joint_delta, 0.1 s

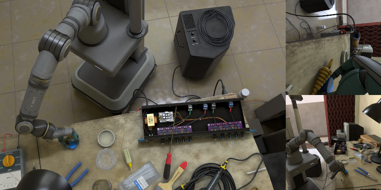R joints -21 54 -16 76 -114 -78 -1, 514 233 699, 34 51 -79, -84 55 0, 17, tips 12 17 105, 13 58 106, 6 36 58. Torso joints 368. Camera 464 552 1806, -25 -17 -95, -56 83 0

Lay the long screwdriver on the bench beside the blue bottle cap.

R500500500500500500500485t500507499i501493499m500500497
